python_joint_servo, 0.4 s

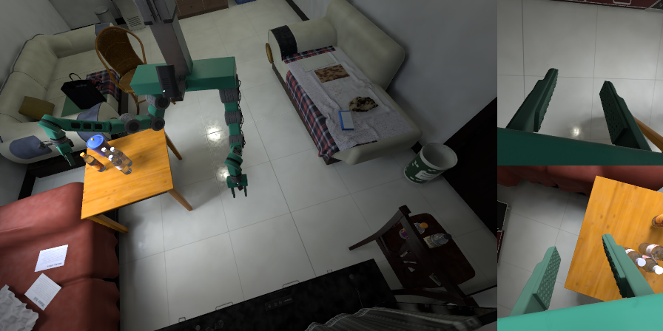R joints 43 39 74 23 118 151 117, 454 -650 1057, 29 -25 -92, -67 -74 -1, 57. L joints 4 28 15 90 125 141 125, 609 284 826, 39 3 -92, 7 -100 0, 57. Torso joints 77. Base. Camera 1103 441 1990, -51 -8 -86, 1 100 -9
right.servo_j([0.743, 0.679, 1.298, 0.408, 2.056, 2.637, 2.044])
right.gripper.move(0.057)
left.servo_j([0.078, 0.484, 0.254, 1.574, 2.190, 2.454, 2.185])
left.gripper.move(0.057)
torso.move(0.077)
base.move(0.000, 0.000, 0.000)

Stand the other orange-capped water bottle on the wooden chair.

right.servo_j([0.871, 0.567, 1.238, 0.510, 2.184, 2.480, 2.171])
left.servo_j([0.078, 0.472, 0.278, 1.560, 2.192, 2.451, 2.187])
